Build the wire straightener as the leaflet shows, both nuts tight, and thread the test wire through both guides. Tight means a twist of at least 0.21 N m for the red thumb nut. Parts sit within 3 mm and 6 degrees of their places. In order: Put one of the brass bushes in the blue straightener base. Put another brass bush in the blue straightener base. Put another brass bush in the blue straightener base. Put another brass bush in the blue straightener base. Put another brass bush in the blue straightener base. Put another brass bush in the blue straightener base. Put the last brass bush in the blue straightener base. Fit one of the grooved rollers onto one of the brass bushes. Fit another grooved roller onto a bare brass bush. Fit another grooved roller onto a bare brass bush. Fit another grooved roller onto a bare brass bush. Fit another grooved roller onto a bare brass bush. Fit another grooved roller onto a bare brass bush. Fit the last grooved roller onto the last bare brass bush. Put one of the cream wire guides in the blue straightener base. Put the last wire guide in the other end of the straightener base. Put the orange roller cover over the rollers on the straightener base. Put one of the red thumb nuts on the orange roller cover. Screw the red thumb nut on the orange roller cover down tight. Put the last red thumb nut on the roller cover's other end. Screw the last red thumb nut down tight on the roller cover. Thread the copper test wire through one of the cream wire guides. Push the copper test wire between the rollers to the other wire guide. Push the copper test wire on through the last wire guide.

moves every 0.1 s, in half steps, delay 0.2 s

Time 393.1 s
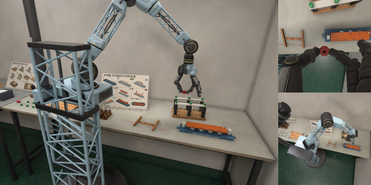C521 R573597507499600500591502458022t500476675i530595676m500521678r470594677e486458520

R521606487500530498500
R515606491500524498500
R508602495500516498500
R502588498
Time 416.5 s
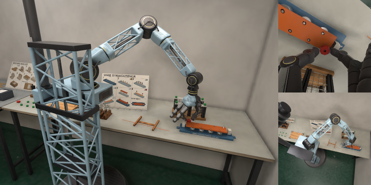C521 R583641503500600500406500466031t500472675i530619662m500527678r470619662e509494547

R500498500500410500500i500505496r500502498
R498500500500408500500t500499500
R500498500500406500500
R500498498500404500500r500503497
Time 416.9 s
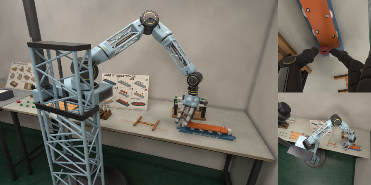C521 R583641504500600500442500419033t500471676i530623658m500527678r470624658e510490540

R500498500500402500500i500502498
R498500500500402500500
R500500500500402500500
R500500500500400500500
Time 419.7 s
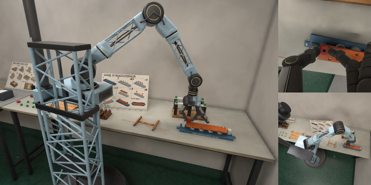C521 R583642504500600500595500468020t500477675i530613667m500520677r470609669e513481514

R500500502500602500500t500507498i500496502m500492498r500504497
R502500500500602498500t500505499i500498501m500496499r500506495
R502500500500600498500i500501499r500508494
R502500500500598500500m500495498r500509494
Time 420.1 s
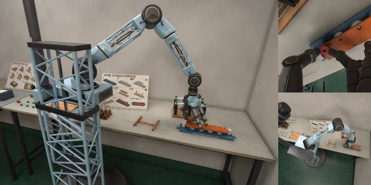C521 R583641504500600500544500410021t500476676i530608670m500521678r470608670e512484525

R502500500500598500500i500504497r500509494
R502500500500598500500
R500502498498596500500i500503498m500493498
R500502498498592500500
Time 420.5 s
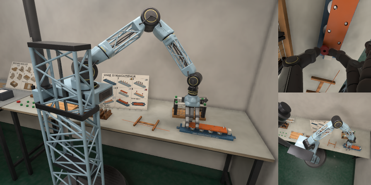C521 R583641504500600501470501404021t500477676i530611667m500521678r470617664e511488536

R498504500500590500500
R500504500500590500500
R500504498500590500500
R498504500500590500500e495538548
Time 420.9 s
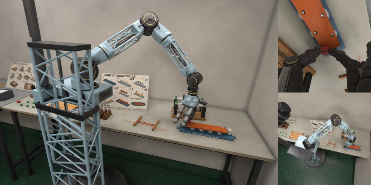C521 R583641504500600500420500439020t500478676i530613666m500521678r470616664e510492544

R498504500500590500500e492550561
R500504500500588500500
R500504500500582500500
R500504500500554502500
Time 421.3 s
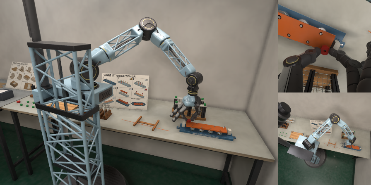C521 R583641504500600500401500512020t500478676i530613666m500521678r470616664e508502557

hold
R500504500500502500500
hold
Rt500503499m500494498
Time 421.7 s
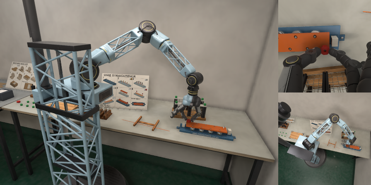C521 R583641504500600500407500536020t500478675i530613666m500521678r470616664e507505559

Rt500501500m500498500
R500502500t500499500m500501500r500501500
Rr500501500
R498502500t500499500
R498500500t500498500m500501500
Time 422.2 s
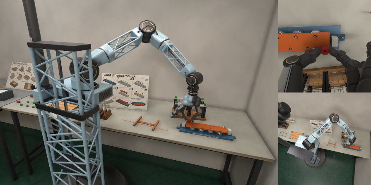C521 R583641504500600500407500536022t500478676i530613666m500523678r470617664e507505559

R498498500500494500500t500496500m500503500r500499501
R500498500500466500500t500493500i500503498m500506500r500502499e500492494
R500498498500434500500i500507495m500504500r500505496
R500498498500416500500i500508494m500502500r500506495e509452445
R500498498500410500500i500507494r500505495e510428413
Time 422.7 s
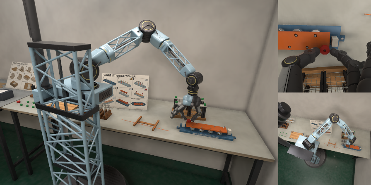C521 R583641504500600500402500519031t500473676i530615665m500527678r470617664e508503557

R502496498500408500500r500504496
R500496502500408500500i500502498r500504496e504462444
R500498504500408500500i500504496r500503497
R500498500500406500500
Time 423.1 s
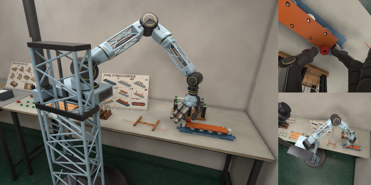C521 R583641503500600500413500451034t500470676i530621660m500528678r470620661e510491542

R500498498500406500500
R500500500500406500500i500503497r500503497
R498500500500404500500r500506494
R500500500500402500500
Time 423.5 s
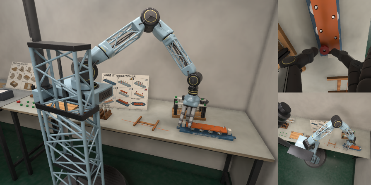C521 R583640504500600500458500409035t500470676i530621660m500528678r470618662e510487534

R500498500500400500500i500503497
R498498500500398500500
R498500500500398500500
R500500500500396500500i500503497
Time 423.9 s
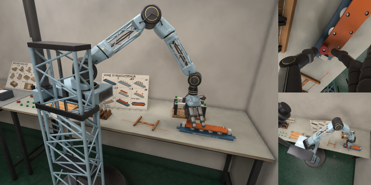C521 R583641504500600500541500409035t500470676i530620661m500528678r470619662e512482520

R500500500500394500500
R500500500500394500500i500503497
R498500500500394502500i500503497
R498502500500394502500i500503497
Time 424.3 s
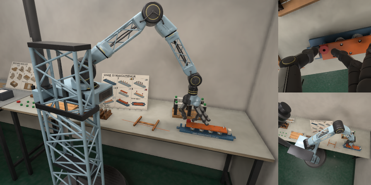C521 R583641504500600500594499467035t500470676i530618663m500528678r470619662e513480509

R500504500500400500500i500503497
R500502500500420500500i500504496
R500500500500458500500
R500500500i500506495
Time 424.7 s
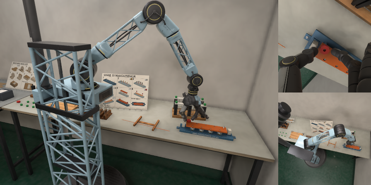C521 R583641504500600500593500536035t500470676i530616664m500528678r470619662e513479500

hold
hold
R500502500t500502500i500508493m500498500
R500504500500500500500t500505500m500495500
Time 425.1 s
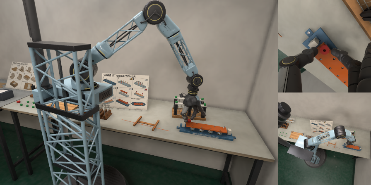C521 R583641504500600500585500552035t500470676i530617663m500528678r470619662e514479497

hold
Rt500505500m500495500
R498500500t500505500m500495500
R498500500500506500500t500501500m500500501
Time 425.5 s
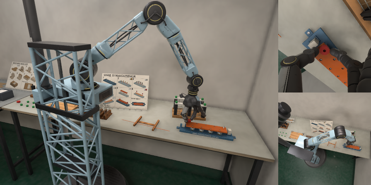C521 R583642504500600500585500552026t500474676i530623659m500524678r470619662e514480497

R500500500500540500500t500504498i500501499m500492497r500505496
R500500500502578500500t500509497i500497502m500484494r500501499
R500500502502600500500t500513495i500493506m500477490r500496503
R500498500500606500500i500492506m500479491r500493506
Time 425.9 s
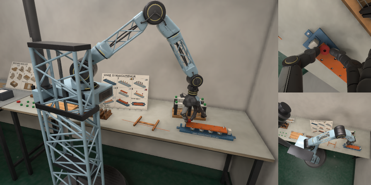C521 R583642504500600500594500533023t500476675i530622659m500522678r470620661e514480501

R500498500500608500500t500514495i500494505m500479492r500494505e497504552
R500498500500608500500i500495504r500496503
R500500500500606500500t500511497i500494504m500485495
R500502502500604500500t500507498i500499501m500493498r500500499
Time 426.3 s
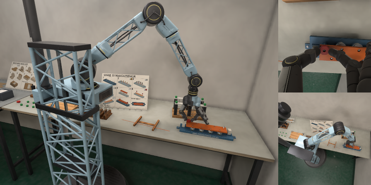C521 R583642504500600500593500464020t500477675i530613667m500520677r470613667e513481510

R498506502500602500500t500502500i500504497m500498500r500503497
R500508502500602500500t500501500i500508494m500497499r500505496
R500508502500600500500t500502500i500507495m500495499r500508494
R500508502500598500500
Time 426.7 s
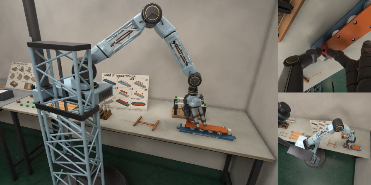C521 R583641504500600501529501404011t500481674i530609670m500516676r470607671e512483525

R500508500500598500500t500503499m500492498r500506496
R500508502500596500500
R502508502500594502500t500504498i500499500m500490496r500503498
R502508502500594502500t500505499i500498501m500489496r500500499
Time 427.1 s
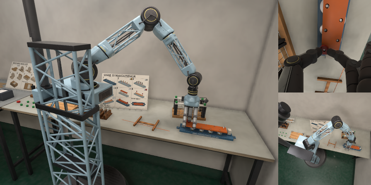C521 R583641503500600501455501411011t500482674i530614666m500516676r470612668e510488536

R500508502498592500500i500498502m500488495r500498501
R500508502500590500500t500504499i500501500m500486495r500497502
R500508502500590500500t500503499i500500499m500487495r500492505
R502510502500590500500t500502499i500498501m500489496r500492505e494550561
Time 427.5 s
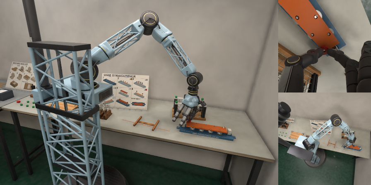C521 R583641503500600500411500454008t500485673i530609670m500516676r470612667e509492544

R502508502500588500500t500501500m500491497r500494504e494554561
R502508502500570500500t500499500m500492497r500495503
R502508502500534500500
R502508500500508500500i500504497r500499500
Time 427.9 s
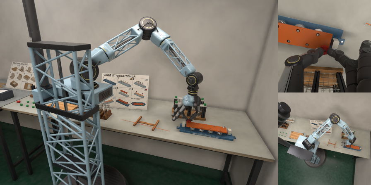C521 R583641504500600500404500527008t500485673i530604673m500517677r470604672e508502556

Rt500501500m500490497r500499500
Rt500503499m500487495r500498501
Rt500502500i500509494m500489496r500500499
Rt500496501m500497498r500510494
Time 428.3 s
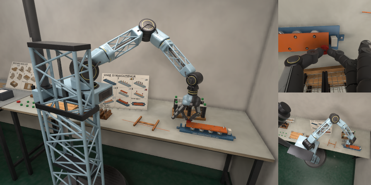C521 R582641504500600501407500536008t500485673i530602674m500517676r470600674e508502557

R502506502t500488503i500515489m500507501r500516490
R502504502t500485503i500521484m500511502r500519487
Rt500484503m500512502r500515488
Rt500492502m500509502r500510492
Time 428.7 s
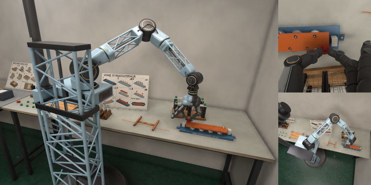C521 R583641504500600500407500536021t500477675i530613667m500521677r470615665e508502557

R498498498500482500500t500497501i500505496m500503501
R500496498500448500500i500503497m500499500
R500498498500420500500i500501499e505462456
R500498500498410500500e506450439
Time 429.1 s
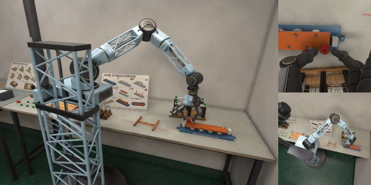C521 R583641504500600500402500518036t500470676i530624658m500529678r470625657e508500555

R500496500500410500500
R500496500500410500500
R500500500500408500500
R500500500500406500500
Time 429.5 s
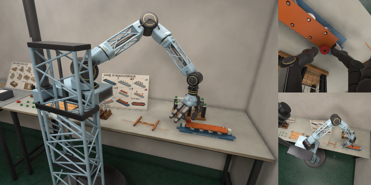C521 R583640504500600500413500451035t500470676i530625657m500528678r470625657e509492543

R500498500500406500500
R498498500500406500500
R500498500500406500500
R500500498500404500500
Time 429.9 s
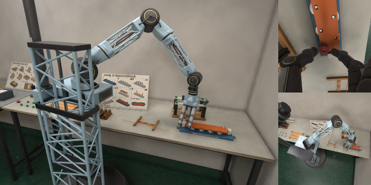C521 R583640504500600500467500406035t500470676i530625657m500528678r470625657e510486533

R500500500500400500500
R500500500500398500500
R498500500500398500500
R500498500500398500500
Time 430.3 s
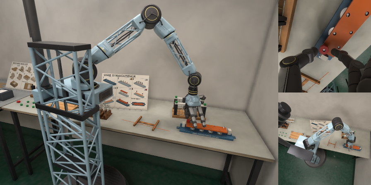C521 R583641504500600500542500409035t500470676i530625657m500528678r470625657e512482522

R498498500500396502500
R500500500500394502500
R500502500500394500500
R498504500502394500500
